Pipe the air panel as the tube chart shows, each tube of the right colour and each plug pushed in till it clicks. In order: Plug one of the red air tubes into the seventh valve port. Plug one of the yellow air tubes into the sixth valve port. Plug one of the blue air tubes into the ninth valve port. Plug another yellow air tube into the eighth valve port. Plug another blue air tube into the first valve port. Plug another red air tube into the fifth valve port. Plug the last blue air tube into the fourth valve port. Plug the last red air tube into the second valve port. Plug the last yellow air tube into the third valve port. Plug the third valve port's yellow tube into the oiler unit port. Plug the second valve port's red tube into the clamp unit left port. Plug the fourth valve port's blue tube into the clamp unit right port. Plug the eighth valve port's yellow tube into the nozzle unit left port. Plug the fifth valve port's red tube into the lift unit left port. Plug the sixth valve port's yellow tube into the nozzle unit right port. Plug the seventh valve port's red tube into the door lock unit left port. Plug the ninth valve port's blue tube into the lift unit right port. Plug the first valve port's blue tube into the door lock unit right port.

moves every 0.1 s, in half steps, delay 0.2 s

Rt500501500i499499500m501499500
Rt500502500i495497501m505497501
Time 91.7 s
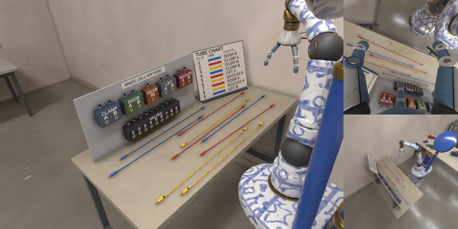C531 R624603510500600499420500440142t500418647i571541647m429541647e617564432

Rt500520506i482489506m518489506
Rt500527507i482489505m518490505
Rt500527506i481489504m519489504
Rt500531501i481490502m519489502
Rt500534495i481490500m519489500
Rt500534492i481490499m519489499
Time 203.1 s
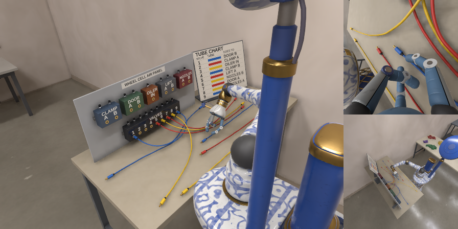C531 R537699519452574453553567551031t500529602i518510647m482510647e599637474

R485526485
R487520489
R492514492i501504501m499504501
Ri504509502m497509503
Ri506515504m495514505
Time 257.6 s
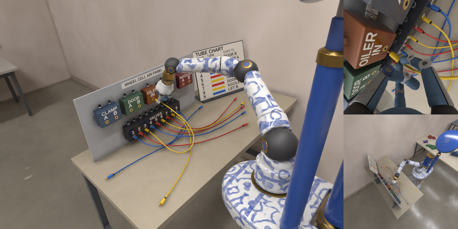C531 R474651535466588534562548438014t500528600i510501644m493500642e572598484

hold
R498500500500498498500
R494502502
R492502504
R492500506
R492498506
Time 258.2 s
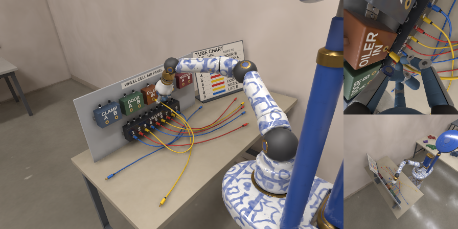C531 R473652536466588534562548438014t500528600i510501644m493500642e570598484

R492498508
R491496511
R485494515
R481494519
R479494521
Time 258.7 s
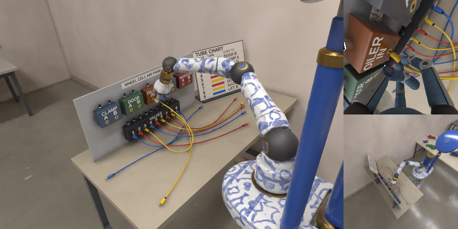C531 R471651538467588533563547438015t500528600i510504644m493502642e567600484

R479498521500500502500
R479502521
hold
Rt500500501
R498504502t500500502
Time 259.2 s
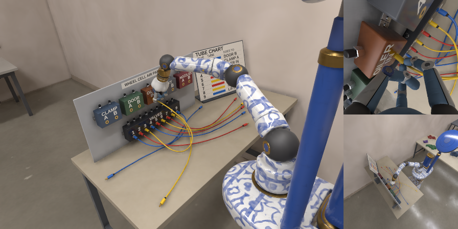C531 R468650540467589532563547438022t500528600i510511645m493511644e562602484

R508504494t500500502
R513508487i486491492
R515508483i487496493m513494492e528498506
R511506487
hold
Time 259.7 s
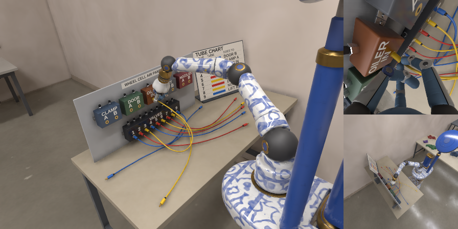C531 R470651538466588533562548438014t500528602i509501643m493500642e567600485

hold
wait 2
Ri507504499m492505500
Rm492504499
Ri508504499
Ri511508503m488507503
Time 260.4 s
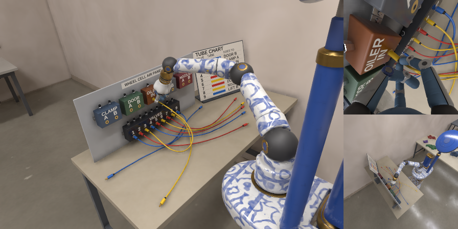C531 R471652538466588533562548438015t500528602i509502641m492502641e568601485

Ri506506504m493506504
Rt500500498i502504504m496505504
Rt500499498i499502503m500503503
Rm501501502
hold
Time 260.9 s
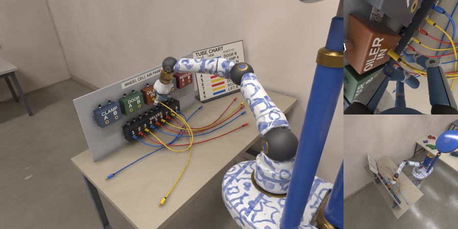C531 R471652537466588533562548438032t500528601i519510645m480510645e568601485

hold
R509478487t500501501m501500500
R525456476500502498500
R548450473502510498500t500501502
R565462476504520500500
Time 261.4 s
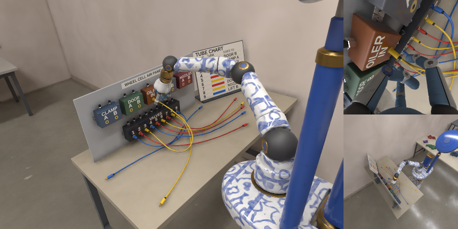C531 R473649536466588533562548438031t500528601i518511646m481510647e569599484

R577486485504528500500
R582506493504534500500
R582518499506536500500
R582518501506538500500
R582518499504538500500e539472476
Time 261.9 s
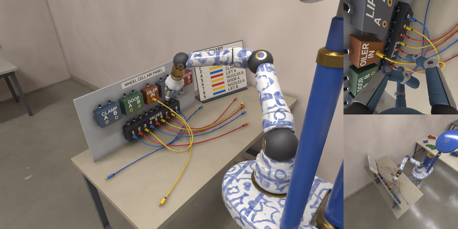C531 R494644532476585546544552427031t500529602i518511646m482510647e586585477

R582518499504536500500e537476476
R580518501506536500500e530474472
R580516501506538500500e524474471
R580516499506538500500e520476473
R582516499506538500500
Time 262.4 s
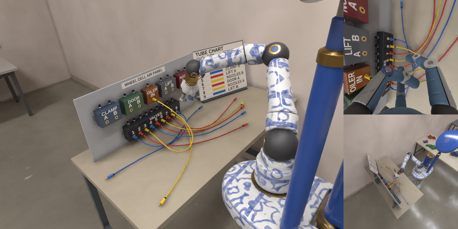C531 R516648533493582556516557419031t500529602i518511646m482510647e596577469

R582516499506536500500
R580516501506536500500
R578520501504538500500
R576522501504538500500e510496491
R574526502506536500500e506500498
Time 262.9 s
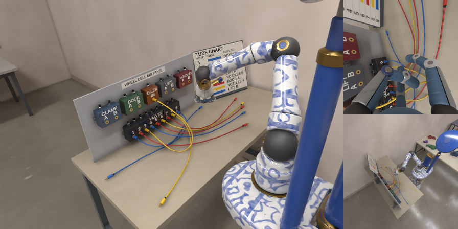C531 R537652533510579560491561422031t500529602i518511646m482510647e599573463

R570530502506538498500e502504504
R564538500506538498500
R558544501506536498500
R556552501506536498500
R550558501504538496500
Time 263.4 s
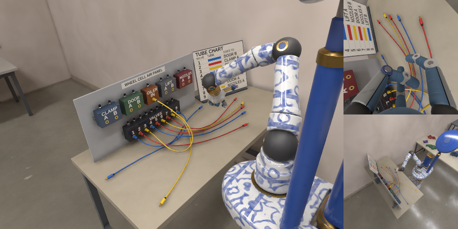C531 R558662533533575557463566434031t500529602i518511646m482510647e600574464

R546564501504538496500e487544547
R542568501504538496500e487552551
R542570503506538496500e485556549
R542572503506536496500e487556545
R547572509504528496500e496556538
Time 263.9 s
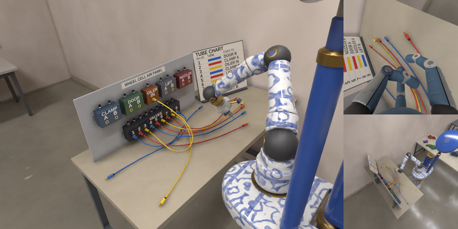C531 R572680533554572545445570454031t500529602i518511646m482510647e597585476

R549570515502522498500e504554532
R541556518502514500500e509542521
R529536514
R516518507500500500500
hold
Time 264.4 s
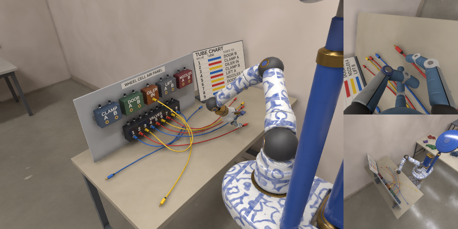C531 R583696536562569536440572465031t500529602i518511646m482510647e597598484

hold
hold
hold
R510512507500498500500
R521526515
R523528517500498500500
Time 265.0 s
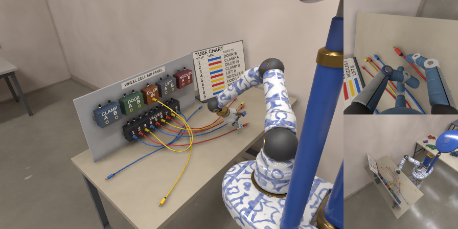C531 R584697537562569536440572465031t500529602i518511646m482510647e598599484

R521524513
R517518511
R513516509
R508510504
Ri501502501m499502501
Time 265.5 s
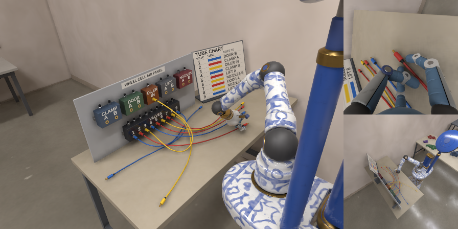C531 R589703541562569537441572464030t500529602i518509646m483509646e600603485

Ri502505503m498505502
Ri503508504m498508502
Ri504510504m497510503
R502508502i505512504m497512503
R502510502i507513504m496512503
R502512500
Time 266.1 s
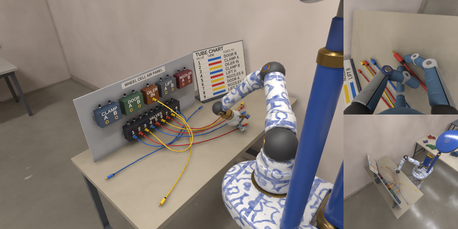C531 R590703541562569537441572465029t500529602i517509647m482509646e600603485

hold
hold
R502514502i503503500m499502500
R502518502i504504500
Ri505506500m498504501
Ri506512502m497509503
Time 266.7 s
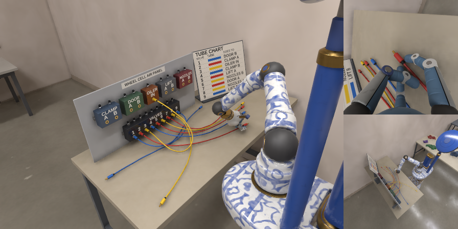C531 R590704541562569537441572464028t500529602i517506645m483506645e600603486

Ri506517504m496514504
Ri503518504m496517504
Ri491498501m509498501
Ri487496496m515494493
hold
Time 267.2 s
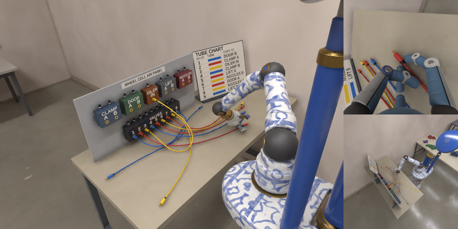C531 R590704541562569537441572465028t500529602i518508644m483508645e600603485

Ri495501498m506499496
Ri497504501m505502498
Rm507501498
Rt500499499i497503501m507500498
Rt500499498i497502501
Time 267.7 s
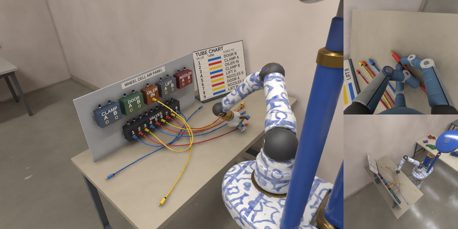C531 R590705541562569537441572464017t500529602i510502642m490502642e600604486

Ri498502501m506499497
Ri498502501
Rm506498497
Ri499502502
Rt500501501i500502502m506498498
Rt500501502m505498498
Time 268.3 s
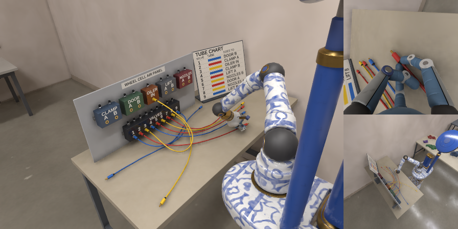C531 R590705541562569537441572464016t500528600i510501643m490501643e600604486

Ri501503502
Ri485498494m515497493
Rt500499498i481498489m518498489
R500502500i482499490
hold
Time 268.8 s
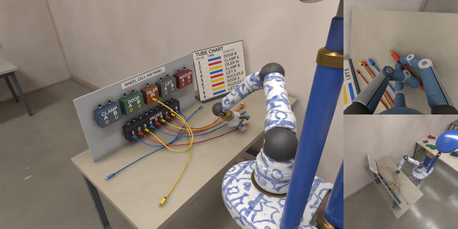C531 R590705541562569537441572464015t500528602i509500643m492500643e600604486

Ri484500491m517499490
hold
Rt500500501
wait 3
R494472494
R485448487500496500500e505462482
R464446464498486502500e505452476
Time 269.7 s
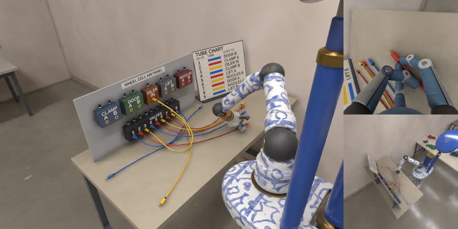C531 R590706541562569537441572464014t500528601i509500643m492500642e600604486

R442458441496474502500e496448474
R430468428496468502500e488452475
R427474424494468504500e487458477
R427478424492466504500e485462477
R427480426492464504500e485464479
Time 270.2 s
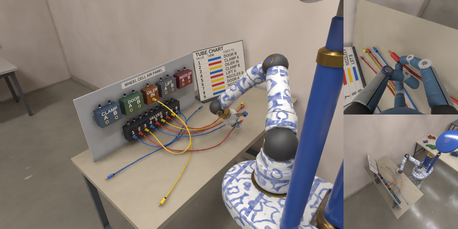C531 R576693528552572547447570452014t500528601i509500643m492500642e599589478

R428482428492464504500e485468479
R432484432490464505500e487472481
R434486434488464505500e489474481
R438486438486464503500e493476482
R441488443486464503500e495480484
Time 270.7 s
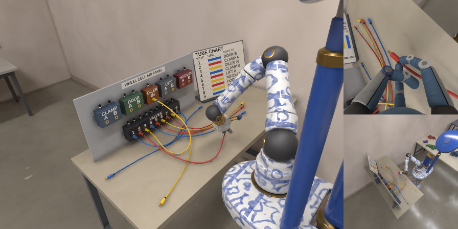C531 R557688509531577556464564432014t500528601i509500643m492500642e595581473

R443488445484464503500e497482484
R443488445484462503500e499484484
R443488445486462503500e499488488
R439486448486464503500e498492492
R435482450486464503500e496492492
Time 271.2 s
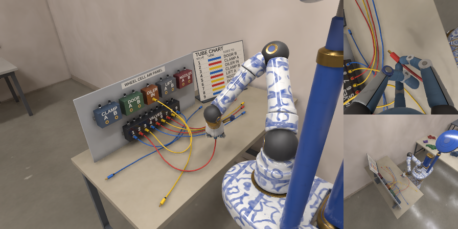C531 R540685493511584553489554416014t500528601i509500643m492500642e593576469

R427476448486462503500e490492495
R421470449488462503500e484494497
R415464455492464502500e478498499
R411456459494466502500e474500502
R410452463496470502500e470500502
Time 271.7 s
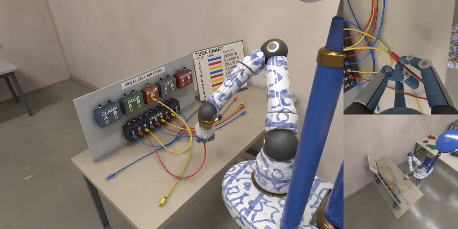C531 R523679480495589545515545412014t500528601i509500643m492500642e590574467

R410448469498472502500e466500502
R410446473500474504500e462500500
R410444477502476504500e460500498
R410444477502476504500e456502499
R411442479502476504500e454504499
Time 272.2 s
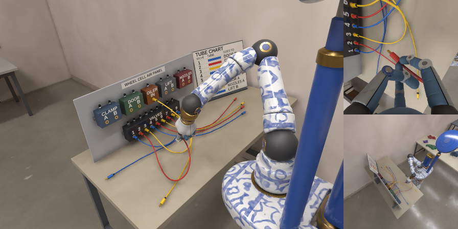C531 R496665470481590540539544419014t500528601i509500643m492500642e578574467

R413442479502476504500e452504497
R413444481504478504500e448508495
R407450488504480504500e442514495
R402456496504482504500e436520498
R398468508504486506500
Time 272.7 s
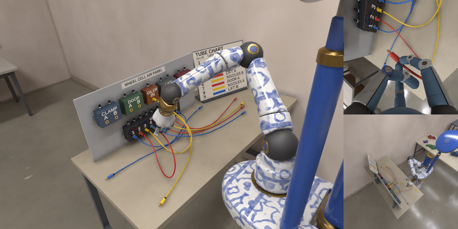C531 R474651465472589537553546429014t500528601i509500643m492500642e567575467

R399482522506490506500
R400496534506494508500
R400506542506496508500
R405510546504498508500
R412512543504500508500e435550492
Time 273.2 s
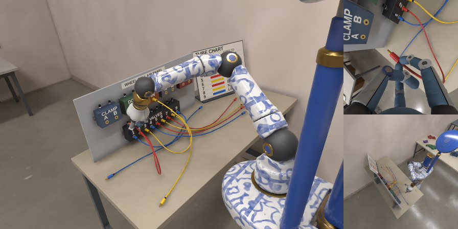C531 R444644469465586537560551438014t500528601i509500643m492500642e544585465

R432510534506500508500e449542491
R453506525
R477502513
hold
hold
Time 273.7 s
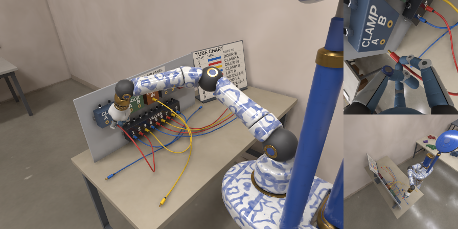C531 R426647478462584540559555441014t500527601i509500643m492500642e531595462

hold
R500498502500502502500
hold
hold
R491514511504500504500
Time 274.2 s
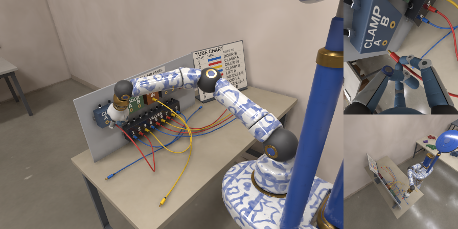C531 R425647478461583540558556440014t500528601i509500643m492500642e531595462

R481528519506502508500
R477526523506502506500
R481514521504502504500
R489506513
hold
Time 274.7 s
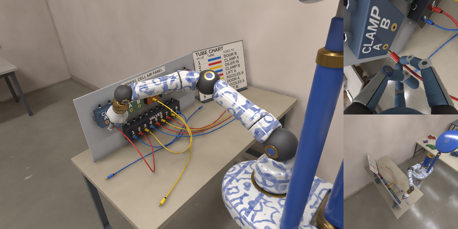C531 R422651483459580544555560442014t500528601i509500643m492500642e529598462

hold
hold
hold
hold
hold
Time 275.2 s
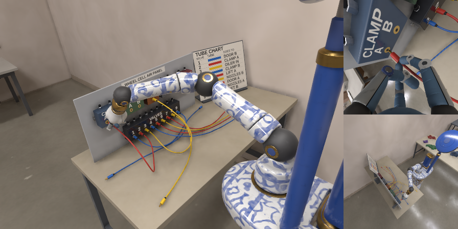C531 R421652484458579544554561442014t500528601i509500643m492500642e529598462

R498500500502500502500
R496502500504500506500
R494502502
R494500504
R494500504
R494498506
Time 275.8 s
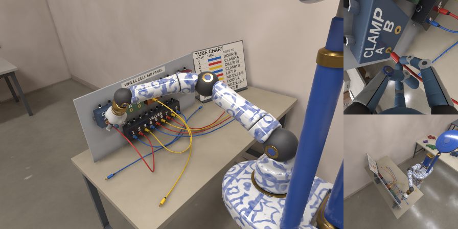C531 R420652484456577546553563444014t500528601i509500643m492500642e528599462

R491496513
R485494517
R481494519
R479494521
R479496525
